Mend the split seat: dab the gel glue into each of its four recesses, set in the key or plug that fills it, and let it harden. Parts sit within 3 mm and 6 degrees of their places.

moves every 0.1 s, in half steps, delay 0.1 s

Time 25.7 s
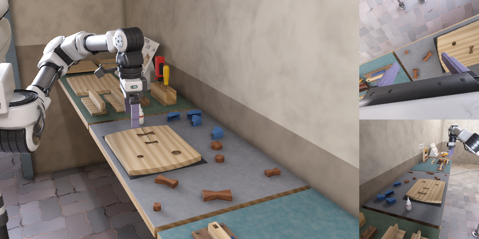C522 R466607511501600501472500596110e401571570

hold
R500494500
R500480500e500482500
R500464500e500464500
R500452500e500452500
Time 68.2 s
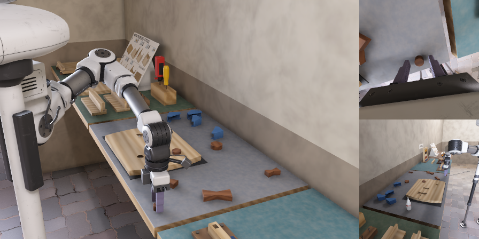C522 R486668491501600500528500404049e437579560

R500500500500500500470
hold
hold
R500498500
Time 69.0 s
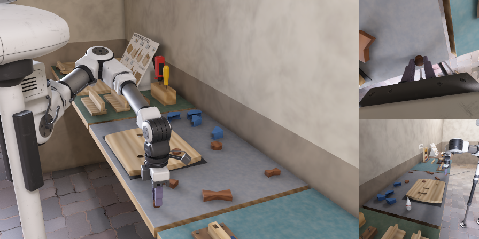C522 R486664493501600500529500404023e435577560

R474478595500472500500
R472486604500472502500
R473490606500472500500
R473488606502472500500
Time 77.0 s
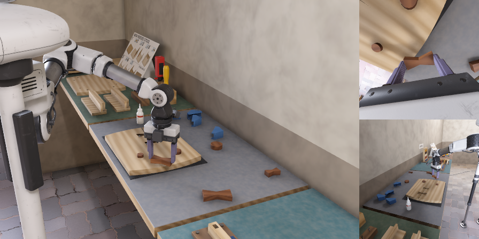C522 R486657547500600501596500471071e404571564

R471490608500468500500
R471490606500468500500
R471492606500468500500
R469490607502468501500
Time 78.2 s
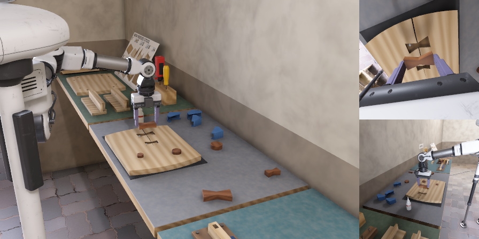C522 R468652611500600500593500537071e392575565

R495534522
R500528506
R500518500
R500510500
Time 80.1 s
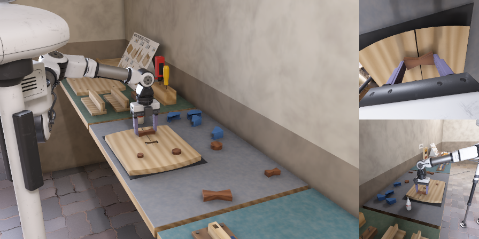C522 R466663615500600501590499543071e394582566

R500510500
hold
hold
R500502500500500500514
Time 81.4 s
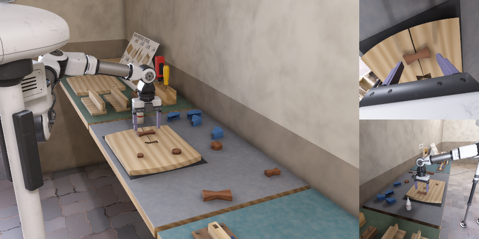C522 R469658614500600502597499525085e394580566

R532488480500582500500
R532488480502582500500
R532490480502584500467
R531490482502584500500
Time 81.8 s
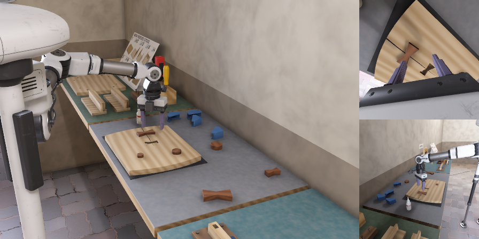C522 R475655610501600502595500468060e397581566

R531488482502584500500
R531488482502584501500
R532488480502584501500
R532488480502584501500
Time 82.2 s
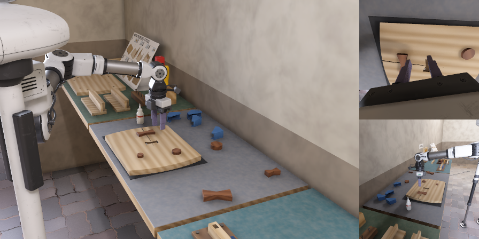C522 R481653606502600503560501420041e400581567

R530490480502582500500
R531490482504582499500
R532488482504584501500
R532488480504584501500
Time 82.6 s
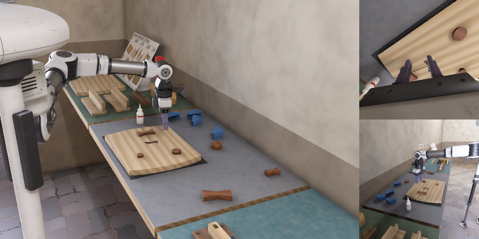C522 R488651602503600504506503400041e403582567

R532488480502584501500
R530490480502584501500
R532488482505584503500
R531490482505582503500
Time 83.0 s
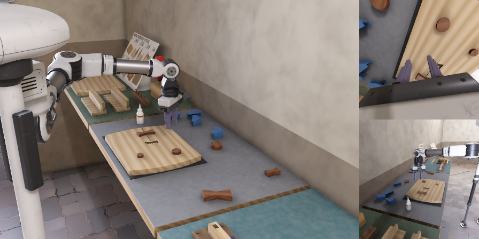C522 R494648598504600504449505414041e407583567

R532488480505584503500
R530488480504584501500
R532488480505584503500
R530490480505582503500
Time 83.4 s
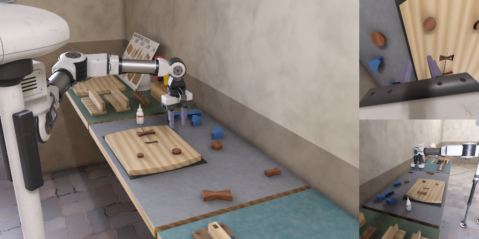C522 R501646594505600505410506458041e412583567

R532488480505584503500
R531488482505584503500
R532488482505584503500
R531490482505582503500
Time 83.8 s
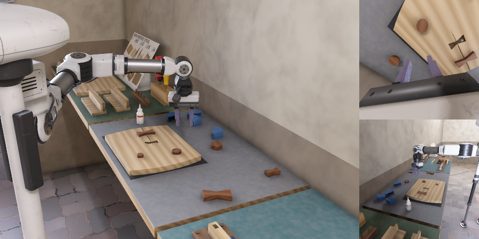C522 R507643590505600506401504516041e417583566

R529490483507576502500
R525492483505568503500
R519494487504550501500
R513496493502530501500
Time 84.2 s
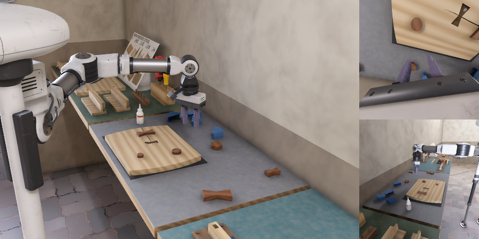C522 R513641587506600507423501564041e421583565

R505498497500514500500
hold
R500500500500500500500
R500500500
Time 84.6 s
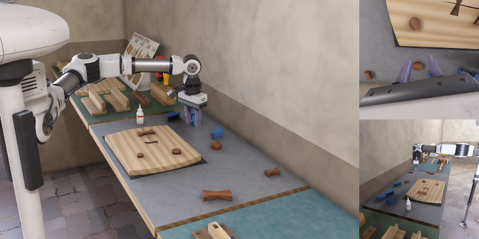C522 R515641586507600506433500574041e422583565

B500500499
B502499491
B506497475
B511495457
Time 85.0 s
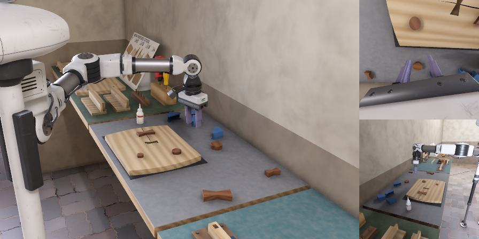C522 R516641585507600506434500575041e424583565

B514494443
B516493435
B516492433
B515493437
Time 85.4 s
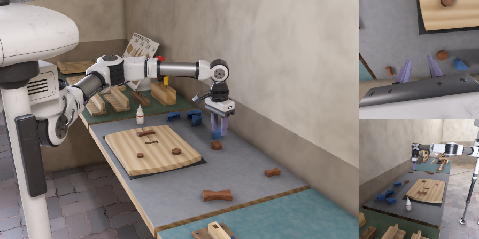C522 R542641565507600505445500584041e448583558

B513494447
B509496462
B505498480
hold
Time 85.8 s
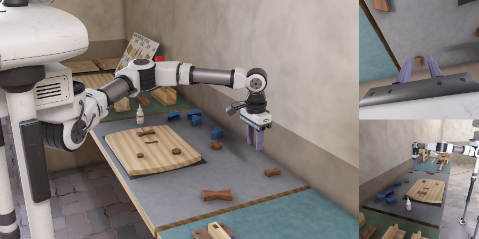C522 R567641539508600504459499591041e472583548

hold
hold
hold
hold
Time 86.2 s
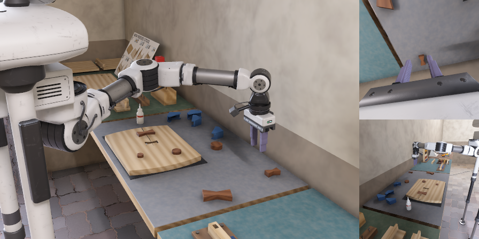C522 R568641538508600504460499591041e474583547

hold
hold
R509508504
R521520511
R542538518
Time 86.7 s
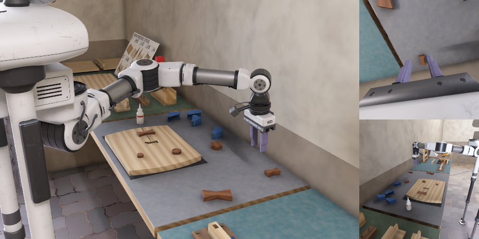C522 R568641538508600504460500591041e474584547

R556550525
R561554528
R554550526
R537540517
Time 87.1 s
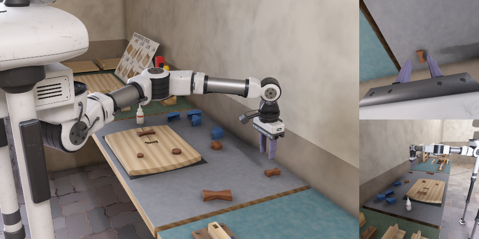C522 R578650542508600504460500592041e484590541

R518530508
R505520505
R502512501
hold
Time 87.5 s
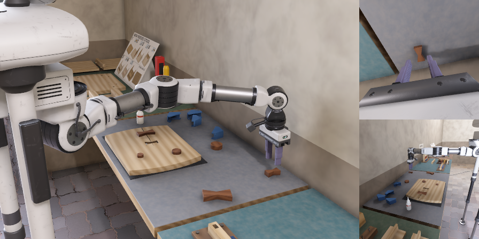C522 R583657545508600504460500592041e489594537

R500502500500502500500
hold
hold
hold
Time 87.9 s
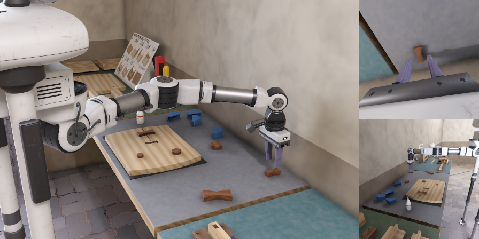C522 R583658545508600504460500592041e489594537

R502512501
R503526503
R503538503500502498500
R502542501501502498483
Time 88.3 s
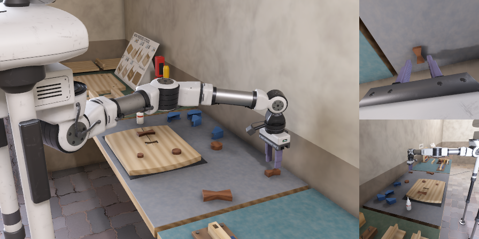C522 R584661545508600504461500592041e489596537

R502534501
R502524500500500500466
R500512500
hold
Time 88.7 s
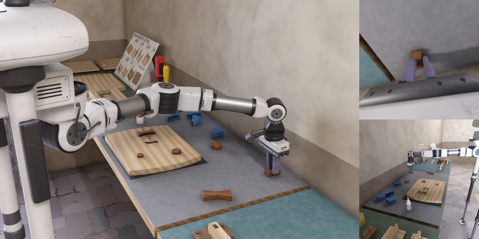C522 R584667546509600504461500592017e489599536

hold
R498498500
R497484503
R487470507500494500500
R457466519498466500500
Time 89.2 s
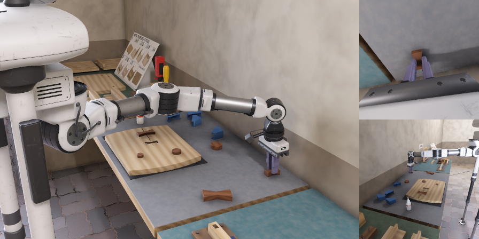C522 R584666546509600504461500592016e489599537

R424476534494436501500
R402484545492418502500
R395490549490414502500
R392492548493414504500
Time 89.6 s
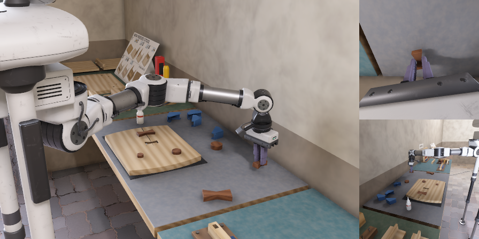C522 R571661552507600504430502572016e477594546

R390492548493414504500
R390492548493412504500
R391492550495412503500
R392492548495412505500
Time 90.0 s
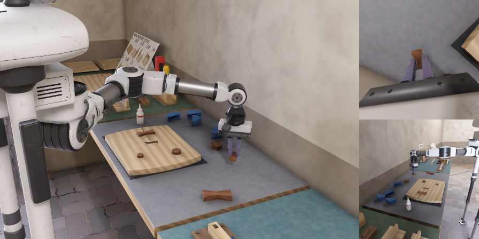C522 R549659561504600503402503519016e457591555

R392492548497412505500
R393492550497412505500
R393492550499414504500
R394492547499414504500
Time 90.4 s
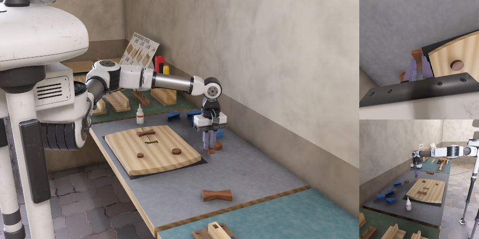C522 R526658571500600502409501458016e438587559

R394492547499412504500
R393492550500412506500
R393492550501412506500
R393492550503414505500
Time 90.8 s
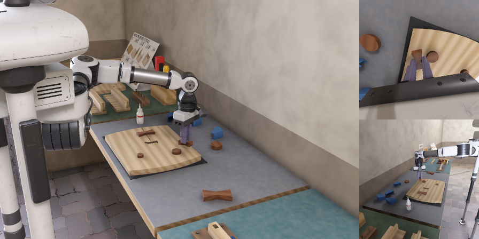C522 R504656581497600500451498413016e420584559

R394492547503414505500
R396494547501416506500
R405496542501422506500
R435510529501448506500
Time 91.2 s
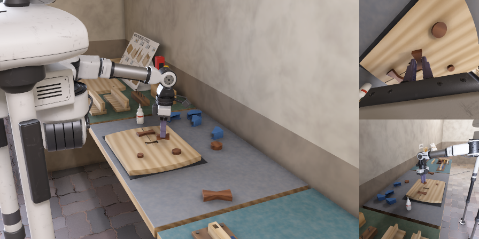C522 R483655591494600499509500400016e406579556

R468522514501474504500
R493524506
R499518502
hold
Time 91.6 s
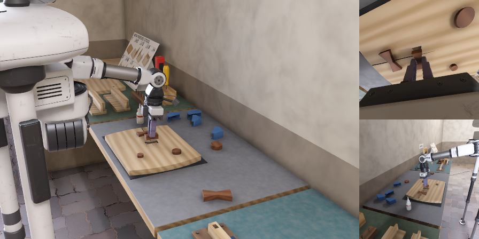C522 R474658595492600498534501406016e401580554

hold
hold
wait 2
R500502500
R500508500
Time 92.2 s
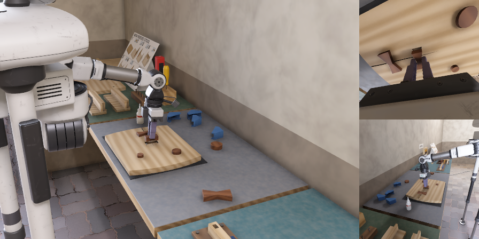C522 R474659595492600498534501406016e401580555

R500512500500498500500
R500512500
R500510500
R500510500e496512501
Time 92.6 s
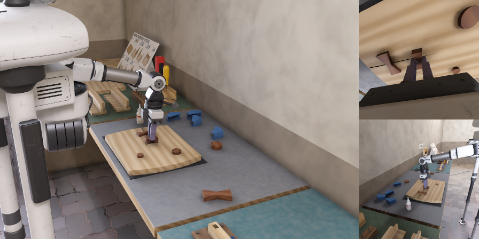C522 R474661595492600498534501406016e401581555

R500512500
R500512500
R500512500
R500510500
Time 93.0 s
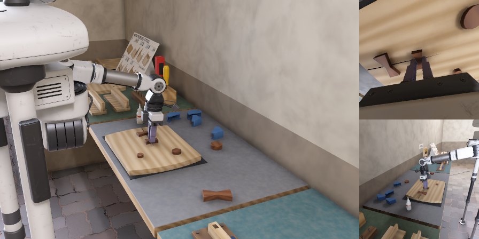C522 R474663595492600498534501406016e401583555

R500508500
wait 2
R500504500502500500514
R500500500
hold
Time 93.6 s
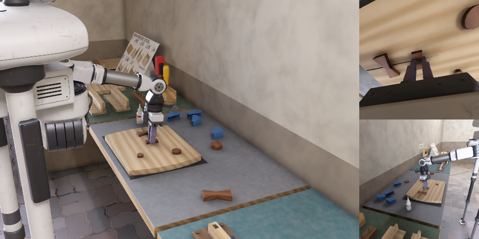C522 R474664595492600498534501406016e402584555

R500498500
R500486500
R500470498500500500525
R495448489
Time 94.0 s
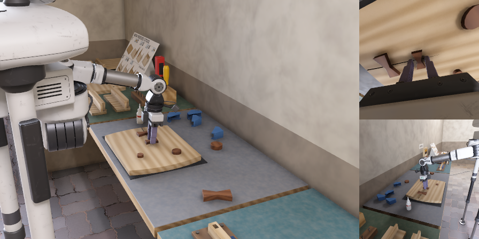C522 R474663595492600498534501406030e401583555

R490428476
R480418462
R475418451
R478430452
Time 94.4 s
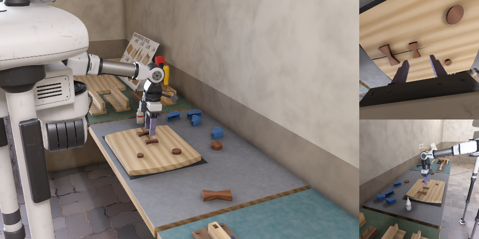C522 R472650590492600499534502406054e397575552

R482444461
R487462472
R492476484
R498488492
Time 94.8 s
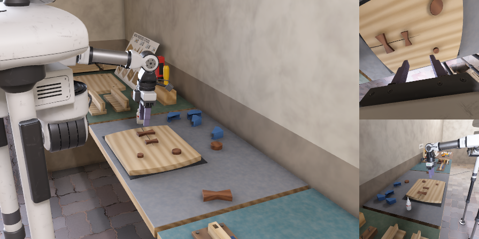C522 R468638582492600499534502406054e391567547

hold
hold
hold
hold
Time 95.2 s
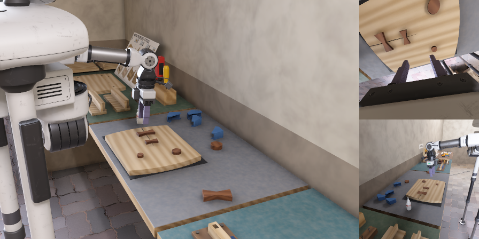C522 R468636581492600498534501406054e391566546

hold
hold
hold
hold
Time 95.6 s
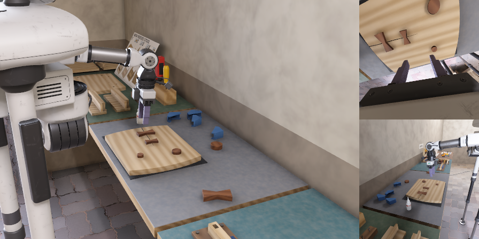C522 R468636581492600498534501406054e391566546

hold
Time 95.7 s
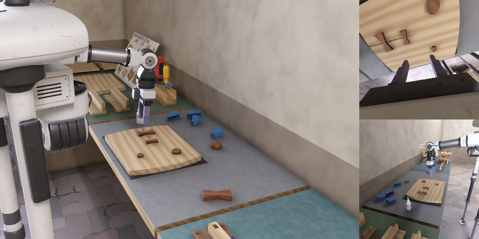C522 R468636581492600498534501406054e391567546

hold
hold
hold
hold
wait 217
done
